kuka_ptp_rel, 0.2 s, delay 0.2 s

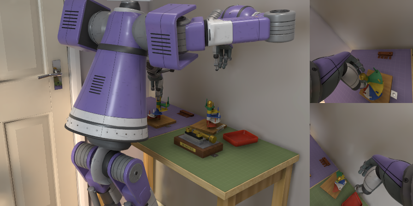R joints 115 60 -97 133 60 -78 76, 430 -171 1107, 0 0 -100, 100 0 0, 35, tips 15 22 124, 24 72 125, 7 72 125, -10 40 66. L joints 84 38 -100 124 31 -99 120, 404 115 929, 1 -1 -100, -87 -50 0, 26, tips 15 -26 124, 24 -68 125, 6 -68 125, -10 -40 65. Torso joints 507. Base. Camera -917 -731 1420, 79 52 -32, 55 -83 1

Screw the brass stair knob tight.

R: PTP_REL {A1 0.08, A2 -0.01, A3 0.06, A4 0.09, A5 0.04, A6 -0.10, A7 0.06}
R: GRIP(35.2)
L: PTP_REL {A1 4.39, A2 -4.72, A3 -2.97, A4 -7.22, A5 13.32, A6 -1.68, A7 17.26}
L: GRIP(26.3)
